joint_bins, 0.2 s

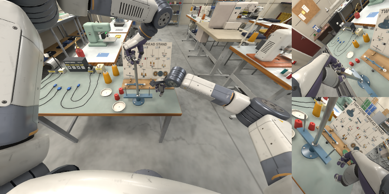R joints 73 26 -77 99 -131 71 -133, 586 -9 102, 0 0 -100, 90 43 0, 28, tips 15 25 124, 24 69 126, 6 68 125, -10 40 66, -21 39 60. L joints 132 7 -129 75 113 -103 133, 578 136 313, 0 0 -100, -6 -100 0, 8, tips 17 -33 123, 23 -54 125, 6 -57 125, -10 -40 61, -21 -40 55. Torso joints 609. Camera 127 11 559, 66 10 -74, 15 -99 0

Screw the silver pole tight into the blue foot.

128 128 128 129 128 129 128 74 128 128 128 128 128 128 128 128 128 128 128 128 128 128 128 132 155 147 168 88 155 80 0 128 126 127 128 130 127 128 129 127 128 128 127 128 128 127 127
